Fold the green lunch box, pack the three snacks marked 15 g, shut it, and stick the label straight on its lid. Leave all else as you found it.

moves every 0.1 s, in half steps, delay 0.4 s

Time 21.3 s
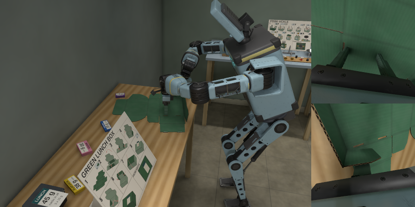C530 R532717662472596501404472503000e571660735 L512725616499600501503499600074e553657551

R520510463499500476500
R523510470500500481500
R523510479499500490500
R518510486
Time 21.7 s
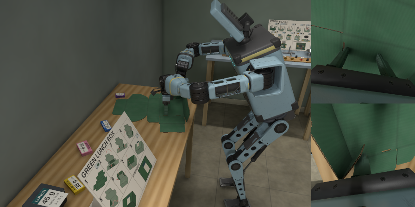C530 R533717653491600501400491503000e565660724 L512725616499600501503499600074e553657551

R511506493
hold
hold
R498502499
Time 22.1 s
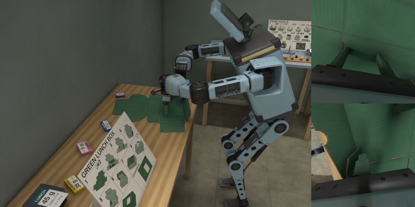C530 R538719648499600500400499503000e564662720 L512725616499600501503499600074e553657551

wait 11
R496504500
hold
hold
hold
R497464498499524497500
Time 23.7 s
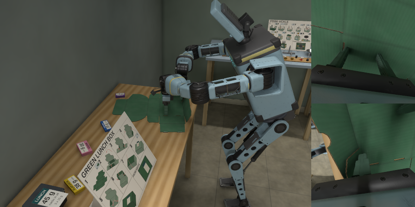C530 R538719648499600500400499503000e564662720 L512725616499600501503499600074e553657551

R492426497499550497540
R483406501498564499540e491454499
R475412510498568499540e493454503
R451432526499570497540e497464508
